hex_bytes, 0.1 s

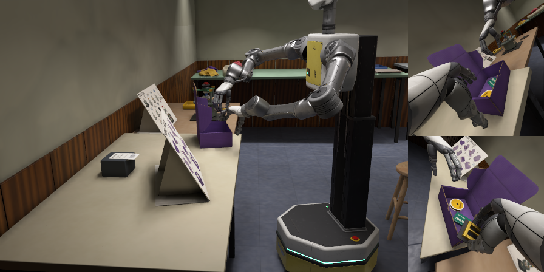R 96 453 2137, -4 100 -5, -69 -6 -72, 39, tips 14 21 134, 24 76 136, 6 76 135, -11 76 131. L 125 485 1869, -28 88 38, 56 47 -68, 98, tips 9 6 134, 25 -108 135, 7 -108 136, -11 -109 131. Base. Camera 1385, -1 28 96, 100 3 0

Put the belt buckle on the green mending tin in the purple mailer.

84D8FF8648347F97CAC3B8008008008008008008008008008008008007DD8158068B984987D0F1800800800800800800800800800800800800800800800
